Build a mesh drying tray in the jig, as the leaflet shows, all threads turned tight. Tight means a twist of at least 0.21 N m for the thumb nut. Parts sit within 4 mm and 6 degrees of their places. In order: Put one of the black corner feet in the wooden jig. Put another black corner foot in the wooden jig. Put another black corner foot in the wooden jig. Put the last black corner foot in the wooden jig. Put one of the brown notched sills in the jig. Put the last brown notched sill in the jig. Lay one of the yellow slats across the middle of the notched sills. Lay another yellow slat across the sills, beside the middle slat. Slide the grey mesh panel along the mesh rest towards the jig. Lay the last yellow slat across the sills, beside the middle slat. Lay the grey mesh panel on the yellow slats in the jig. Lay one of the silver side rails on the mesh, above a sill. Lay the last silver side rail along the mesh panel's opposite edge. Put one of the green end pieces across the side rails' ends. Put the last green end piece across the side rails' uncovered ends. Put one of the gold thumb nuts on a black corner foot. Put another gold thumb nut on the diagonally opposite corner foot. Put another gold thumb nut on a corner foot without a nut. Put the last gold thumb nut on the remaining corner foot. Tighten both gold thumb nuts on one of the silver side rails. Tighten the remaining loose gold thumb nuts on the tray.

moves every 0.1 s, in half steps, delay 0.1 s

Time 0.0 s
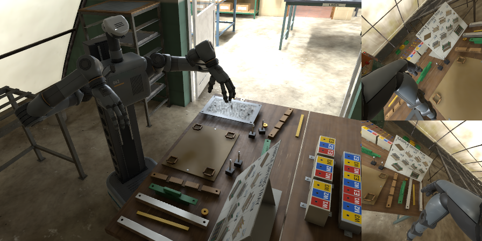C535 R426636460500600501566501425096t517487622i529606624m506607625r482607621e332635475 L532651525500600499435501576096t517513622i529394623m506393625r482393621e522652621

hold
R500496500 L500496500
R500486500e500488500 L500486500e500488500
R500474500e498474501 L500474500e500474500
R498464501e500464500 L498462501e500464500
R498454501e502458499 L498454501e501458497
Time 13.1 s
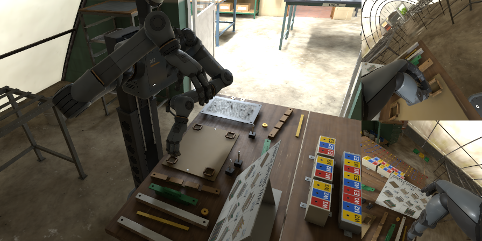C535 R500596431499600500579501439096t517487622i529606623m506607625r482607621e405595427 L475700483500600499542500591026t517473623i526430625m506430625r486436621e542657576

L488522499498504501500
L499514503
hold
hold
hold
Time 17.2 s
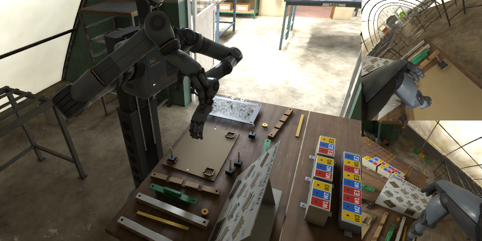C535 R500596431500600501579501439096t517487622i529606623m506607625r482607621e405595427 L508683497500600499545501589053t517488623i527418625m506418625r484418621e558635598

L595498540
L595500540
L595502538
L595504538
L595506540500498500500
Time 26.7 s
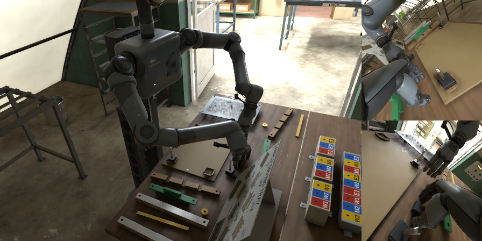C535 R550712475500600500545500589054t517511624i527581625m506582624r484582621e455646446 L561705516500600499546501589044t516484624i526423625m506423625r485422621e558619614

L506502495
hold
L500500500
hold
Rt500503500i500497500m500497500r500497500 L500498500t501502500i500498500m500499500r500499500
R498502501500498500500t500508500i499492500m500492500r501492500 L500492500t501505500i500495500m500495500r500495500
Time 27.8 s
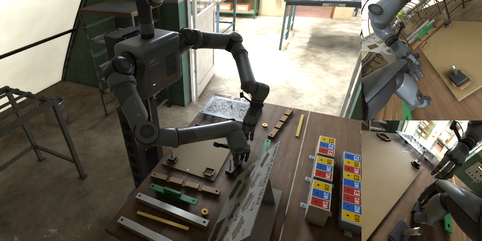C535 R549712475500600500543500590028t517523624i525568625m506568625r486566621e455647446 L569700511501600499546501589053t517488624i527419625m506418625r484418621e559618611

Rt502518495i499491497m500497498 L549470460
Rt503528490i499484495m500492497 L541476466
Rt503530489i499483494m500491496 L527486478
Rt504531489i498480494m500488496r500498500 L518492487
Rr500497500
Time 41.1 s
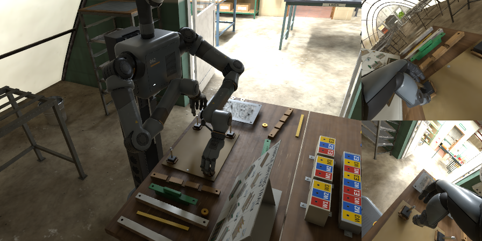C535 R504685543500600500540500591044t517517624i526577625m506577625r485577621e442660454 L516704461499600499546501589043t517483624i526423625m506423625r485427621e555639565

R486510395 L555458457
R487510393 L555466457
R487512393500498500500 L545476465
R486512393e430446463 L531484476
R486510391e436444469 L518490487
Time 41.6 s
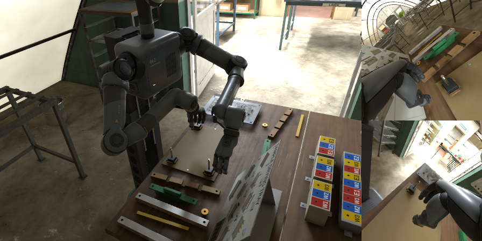C535 R501688516500600500539500592044t517517624i526577625m506577625r485577621e423648439 L528695451499600499546501589044t517484624i526423625m506423625r485423621e556631559

R486512391499498503500e445442474 L508494494
R486514391
R486514391
R487514393 L501502502
R486514393500498500500
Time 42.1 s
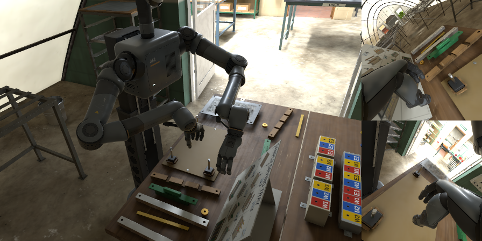C535 R497691486500600500538500592044t517517624i526577625m506577625r485577621e408632432 L531693449500600499546501589044t517483624i526423625m506423625r485423621e556630557

R486514393
R487516393498498501500
R488518394
R489518405
R491518422
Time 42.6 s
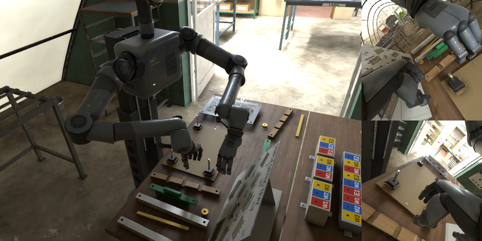C535 R494695459500600500537500593044t517517624i526577625m506577625r485577621e402625431 L531693449500600499546501589044t517483624i526423625m506423625r485423621e556630557

R494520452
R497520479
R498514496
R500504500
R500500500500498500500
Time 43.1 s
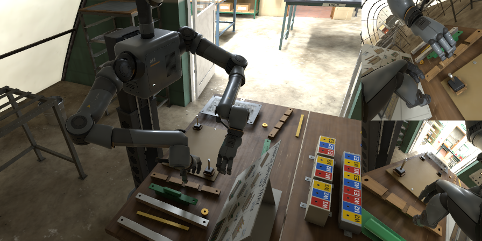C535 R492701444500600500537500593044t517517624i526577625m506577625r485577621e403626431 L531693449500600499546501589044t517483624i526423625m506423625r485423621e556630557

hold
hold
R501510502
R503524501
R503544501
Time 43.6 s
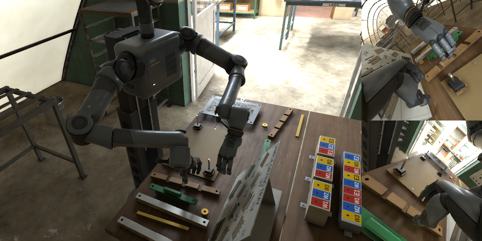C535 R492702444500600500536500593044t517517624i526577625m506577625r485577621e403627431 L531693449500600499546501589044t517483624i526423625m506423625r485423621e556630557

R503558501
R503550501
R500532500
R498514501
R498504501
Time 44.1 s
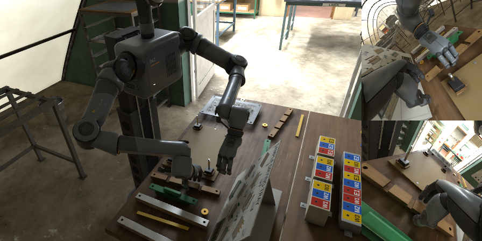C535 R493713444500600500536500593044t517517624i526577625m506577625r485577621e406633433 L531693449500600499546501589044t517483624i526423625m506423625r485423621e556630557

hold
hold
hold
R500502500t500507500i499493500m500494500r501494500 L506500508499496498500
R500504500501500497500t500512500i499488500m500488500r501488500 L515500517499492498500
Rt500513500i499486500m500487500r501488500 L530500534500488500500i500501500
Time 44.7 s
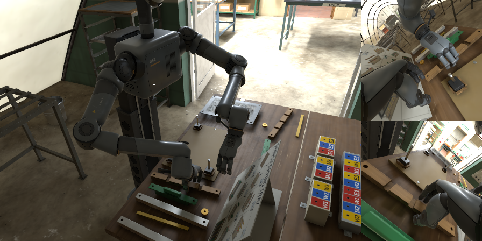C535 R492714444500600500536500593042t517518624i526576625m506576625r485576621e406633433 L531693450500600499545501589044t517483624i526423625m506423625r485423621e556630558

Rt500510500i499493500r501494500 L544498550498482501500
Rt500500499i500497499m500499499r500497500 L556500564498476501500
Rt501513496i499492497m500497498r500497499 L564502576500474500500e519492584
Rt502524492i499485495m500494497r500496499 L567502578501472502500
Rt503533488i499482494m500491497r500495498 L567500578501470502500
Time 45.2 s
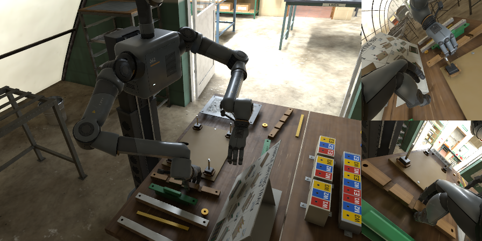C535 R493715445501600501536499593024t517525624i525566625m506566625r486565622e406634433 L544693464500600498528502596044t517483624i526423625m506423625r485423621e561630575

L567500578502472499500
Rt504532488i498480493m500491497 L569502577502472499500
R500488500 L569502577500470500500
R500474500 L567502578500470500500
R500452500r500496499 L567502576500472500500
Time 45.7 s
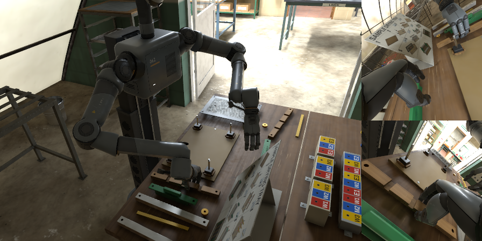C535 R492714445501600501536499593022t517527623i525565625m506565624r486565621e406633433 L561694483500600498503502600044t517483624i526423625m506423625r485423621e561627598

R499434503500498500500 L568502576500472500500
R498422505500490500500e495456485 L567502578501472502500
R497420513501480502500e504462485 L567502578501472502500
R501430529501470502500 L569502577500470500500e485468547
R501444547500464500500 L569504577502470499500
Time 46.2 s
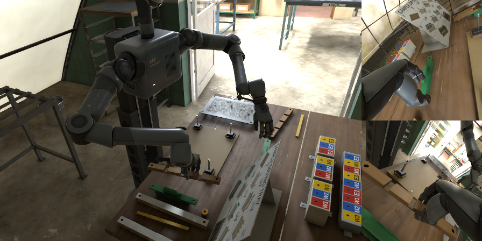C535 R492696446501600501529499596022t517527624i525565625m506565624r486565621e404624430 L582694507500600498474502596044t517483624i526423625m506423625r485423621e557621615

R500458560500464500500 L570504579502472499500
R499468565498464501500 L568504580500472500500
R499476570499462503500 L567504578500470500500
R499480572501462502500 L569504577500470500500
R500486573502464499500 L568504576500472500500
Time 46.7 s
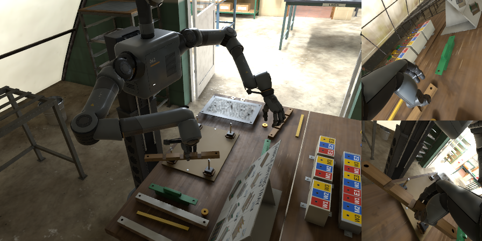C535 R492685462500600500495500600022t517527624i525565625m506565624r486565621e410624429 L601695528500600499448501585044t517483624i526423625m506423625r485423621e552614625

R500490573500464500500 L569504577502472499500
R499492574501464502500 L567506576502472499500
R499494574501464502500 L566508575500472500500
R499496574500464500500 L558510567500474500500
R499498574500464500500 L548512557500478500500
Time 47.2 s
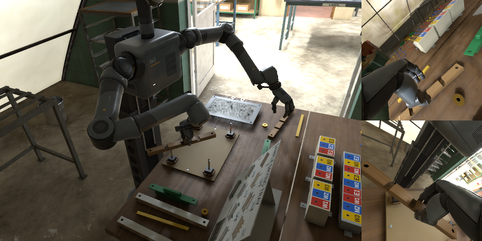C535 R492682482500600501461500592022t517527624i525565625m506565624r486565621e423631429 L620697549500600499427501568044t517483624i526423625m506423625r485423621e550611630

R499500574500464500500 L529514532501488497500
R500502573500464500500 L511516513501494497500
R499504574502462499500 L502510504500498500500
R499506574502464499500
R499508574500464500500
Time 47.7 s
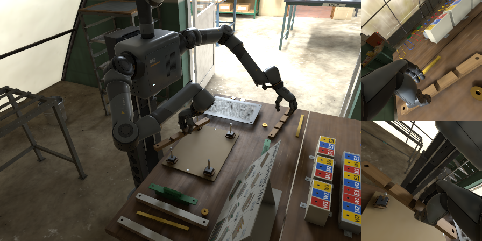C535 R492683502500600500431500572022t517527624i525565625m506565624r486565621e441638434 L627700558500600498420501560044t517483624i526423625m506423625r485423621e549613630

R499510572500464500500
R500512564500468500500
R499514552500474500500e556496528
R499516530500484500500e539484512
R501518511502492499500e519486502
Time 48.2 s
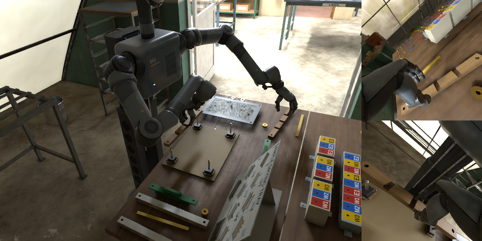C535 R491686520500600500412500548022t517527624i525565625m506565624r486565621e459641444 L627700558500600499420501560044t517483624i526423625m506423625r485423621e549613630

R499510503e506494499
hold
L500500500
R500500500
hold
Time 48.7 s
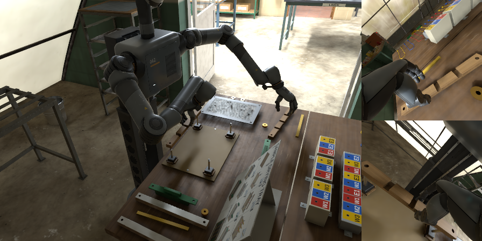C535 R491688522500600501410500544022t517527624i525565625m506565624r486565621e462639444 L627700558500600499420501560044t517483624i526423625m506423625r485423621e549613630

hold
hold
R500502500498500501500
R498506501498498501500
R498510501499498503500
R498510501499498503500
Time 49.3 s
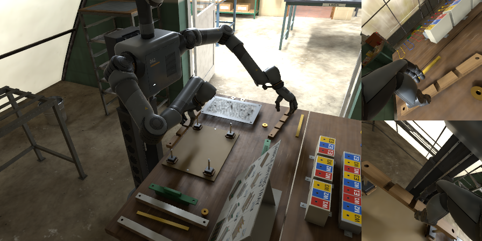C535 R491689522500600500410500544022t517527624i525565625m506565624r486565621e462640445 L627700558500600499420501560044t517483624i526423625m506423625r485423621e549613630

R498508501498498501500
R500508500
R498506501
R495504503
R498502501
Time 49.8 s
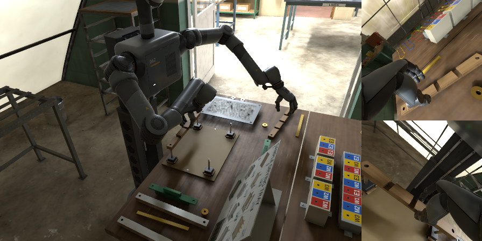C535 R491692522499600499410499543022t517527624i525565625m506565624r486565621e463641446 L627700558500600499420501560044t517483624i526423625m506423625r485423621e549613630

R503502496
R505502497
R505502497
R502502499
R496504502
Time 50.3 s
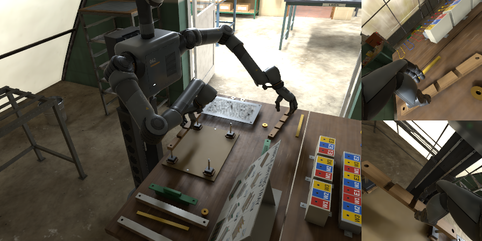C535 R492692522499600499410499543022t517527624i525565625m506565625r486565621e463641446 L627700558500600499420501560044t517483624i526423625m506423625r485423621e549613630

R495506503t505531488i499481494
R498506501
R501506502
R502506504
R496504502
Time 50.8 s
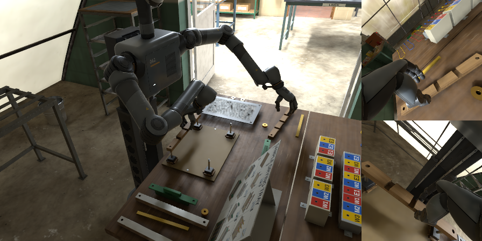C535 R491694522499600499410499543022t518527623i525566625m506565625r486565621e462641446 L627700558500600499420501560044t517483624i526423625m506423625r485423621e549613630

R495502498t503530489m500492497
R496502495
R500502496
R505504497t503529489i499482493
R506504499t503528490i499482494
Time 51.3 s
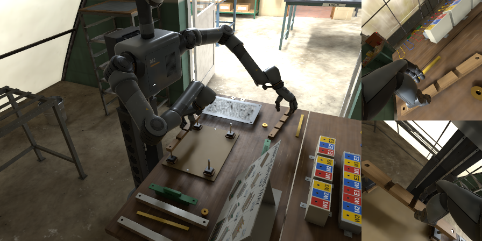C535 R491695522499600499410499543022t517527623i525565625m506565625r486565621e462641446 L627700558500600499420501560044t517483624i526423625m506423625r485423621e549613630

R502502504m500493498r500496499
R498502505
R495502504t504529489
R494504501
R496504497
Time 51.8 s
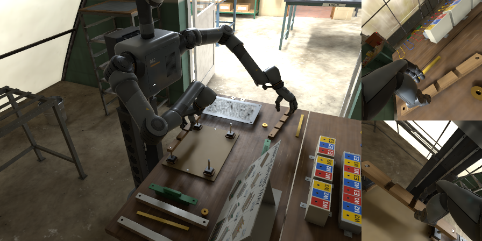C535 R491696522499600499410499543022t517527623i525566625m506566625r486565621e462642446 L627700558500600499420501560044t517483624i526423625m506423625r485423621e549613630

R503504496t503528490m500492497
hold
hold
R500502500
R500516500501498502500
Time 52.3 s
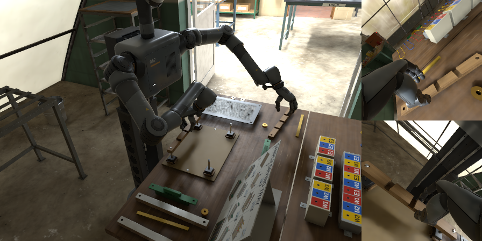C535 R491697522499600499410499543022t517527623i525566625m506566625r486565621e462642446 L627700558500600499420501560044t517483624i526423625m506423625r485423621e549613630

R500532500502498504500
R500538500
R500538500
R500526500
R500512500
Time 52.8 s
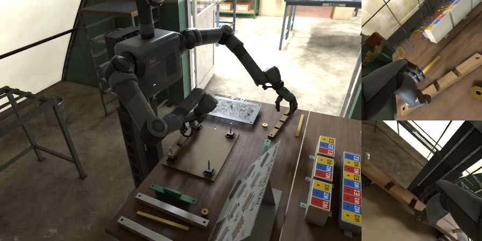C535 R491706522497600500409497542022t517527623i525566625m506566625r486565621e462645448 L627700558500600499420501560044t517483624i526423625m506423625r485423621e549613630

R500504500
hold
R500500500
hold
Rt502521494i499486496m500494498r500497499 L500500500
Rt501507499i500495499m500498500r500499500 L501510497
R500498500t500499500i500501500m500501500r500501500 L501524497
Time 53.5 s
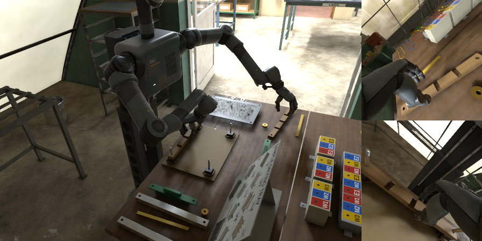C535 R491707522497600500409497542022t517527623i525566625m506566625r486565621e461645449 L627700558500600499420501560044t517483624i526423625m506423625r485423621e549613630

R500496500t500499500r500502500 L501542497
Rt500499500i500502500m500502500r500502500 L501554497e504532485
R500496500t500499500i500502500m500503500r500503500 L501546497502500499500
R500494500t500496499i501507499m500505499r499506500 L501530497
R500492500t500493499i501508499m500507499r499508500 L498516501
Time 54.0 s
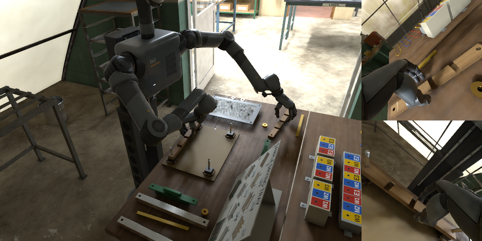C535 R492706522497600500409498542028t517524624i525569626m506569625r486568621e461645448 L627712557501600499420501560044t517483624i526423625m506423625r485423621e550620626

R498488501t500495500
R498476501i500502500
R500468500
R499464498501500497500
R499464498
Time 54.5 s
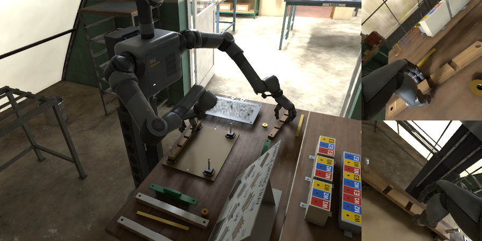C535 R491700522498600500409498542041t517518624i526575625m506575624r485575621e462643447 L627713557501600499420501560044t517483624i526423625m506423625r485423621e550622626

R500472500499500498500
R498484501499500498500
hold
R500498500
hold
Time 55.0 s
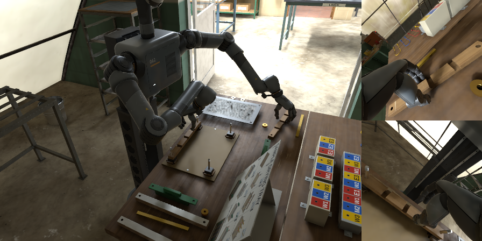C535 R491695522499600500409499542040t517518624i526575625m506575624r485575621e462641446 L627713557501600499420501560044t517483624i526423625m506423625r485423621e550622626

hold
R500492500
R501486497500504500500
R502486486500514500500
R503490474500522500500
R504492467500530500500
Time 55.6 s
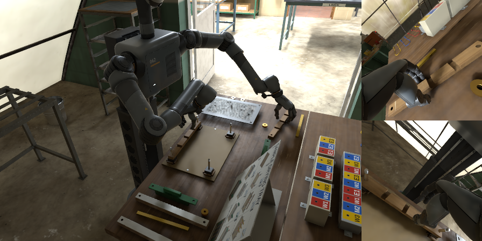C535 R492692521499600500411499546040t517518624i526575625m506575624r485575621e461641444 L627713557501600499420501560044t517483624i526423625m506423625r485423621e550622626

R503492461500534500500 Lt500497500i500504500m500503500r500503500
R505494460500536500500 L498502501t500491500i499510500m500508500r501509500
R507496459500536500500 L499502503t500488500i499513500m500512500r501512500
R507498459500538500500 L501502502498502501500t500488500i499507500m500512500r501512500
R504498458500538500500 Lt500499500i500503499m500499500r501506500
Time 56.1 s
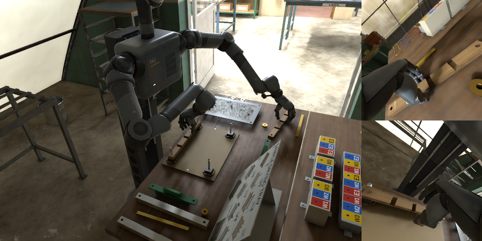C535 R493690511500600500430499572040t517518624i526575625m506575624r485575621e448639437 L627713557501600499420501560029t517476624i525432625m506430625r485431621e550622626

R504496458500536500500 L500500500500500500500t501488496i499508497m500499499r500503499
R507496459500536500500 Lt502476491i499514495m500503497r500503499
R507498459500536500500 Lt503469488i499517494m500507497r500504498
R507500459500536500500 Lt503472489r500506498
R507500459500536500500 Lt503471489i498520493m500508498
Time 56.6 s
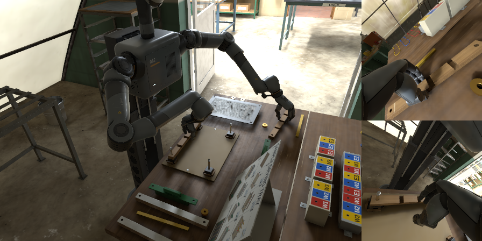C535 R495690499500600501460499592040t517518624i526575625m506575624r485575621e434635431 L627713557500600499420501560022t517473623i525434625m506433623r486435622e550622626

R504498458500536500500 L500498500
R504498458498536501500 L500488500r500505498
R505500460497536499500 L497474499t503470489
R507500459499536498500 L485458492500498500500
R505498460500536500500 L466446481
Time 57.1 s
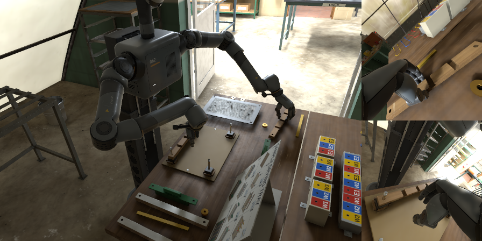C535 R496690488499600500493500600040t517518624i526575625m506575624r485575621e421631429 L627711557501600499420501560022t517473623i525434625m506434624r486435621e550620627

R504498458500536500500 L442446464500496500500
R504500458500536500500 L423454451
R504500458500536500500e463474498 L414464447500496500500
R507500459499538498500 L411470446501494502500
R507500459499538498500 L410474444501494502500
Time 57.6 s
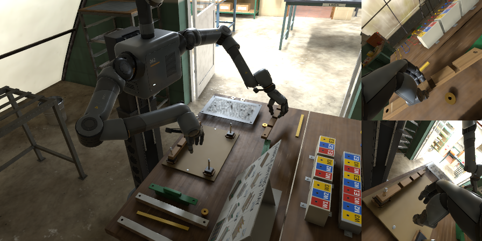C535 R498689476499600500528500596040t517518624i526575625m506575624r485575621e411626429 L610698547501600499418501558022t517473623i525434625m506434624r486435621e547614632

R505500460500536500500 L409476442500496500500t503470488i499517494m500510496
R504500458500536500500 L409478442500496500500
R506500457500536500500 L409478442498496501500e505528487
R507502459500536500500 L409480442498496501500e509532478
R507502459499536498500 L407482443501496502500e509548469
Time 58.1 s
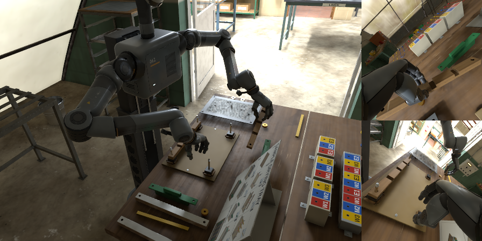C535 R499689466500600500557500582040t517518624i526575625m506575624r485575621e403621430 L588692533501600499416501554019t517471623i525438624m506433624r486435621e546620631

R505502460499536498500 L406482441501496502500e507560461
R505502460500536500500 L406484441e507564450
R507502459500536500500 L409486442500496500500e507564441
R507502459499538498500 L407486443e505564428
R507502459499538498500 L407488443500496500500e500566422
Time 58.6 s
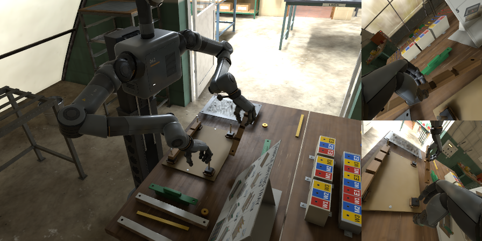C535 R501690454500600501583500555040t517518624i526575625m506575624r485575621e397617431 L560687516501600499413501550019t517471623i525438624m506433624r486435621e548635620

R505502460500536500500 L410492444500496500500e495562413
R505502460500536500500 L417496449501496502500e493552417
R507504459500536500500 L432500457501496502500
R507506459500536500500 L457508472
R506506462499536498500 L481514489m500511496
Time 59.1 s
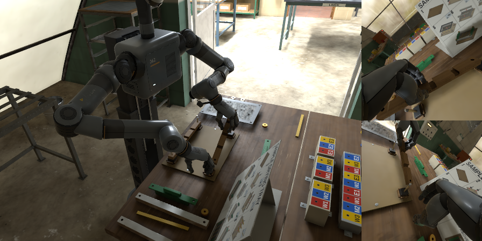C535 R503691442500600501597500523040t517518624i526575625m506575624r485575621e394618433 L537685501500600499411501546019t517471623i525438624m506433624r486435621e547651598

R506506466497532499500 L493512499
R503510474498526501500 L498504501
R501514484500518500500
R501516493
R502510499500502500500
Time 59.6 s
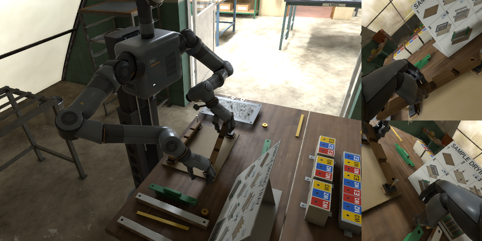C535 R504693434500600500600500496040t517518624i526575625m506575624r485575621e393623435 L535687500500600499411500546019t517471623i525438624m506433624r486435621e546653596

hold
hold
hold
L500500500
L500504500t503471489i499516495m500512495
